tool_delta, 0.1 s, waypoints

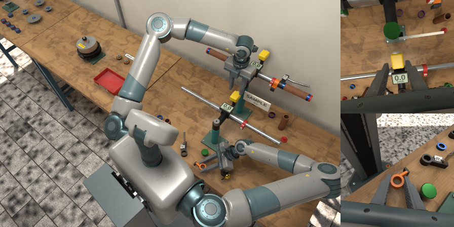R 48 1260 544, -71 70 -3, -3 0 100, 34. L 221 990 809, 1 100 0, 77 0 -63, 44. Base. Camera 1279, -8 82 57, 100 9 0

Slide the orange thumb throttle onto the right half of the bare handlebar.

R535500465502501514490 L500500500501500501500 B500500500
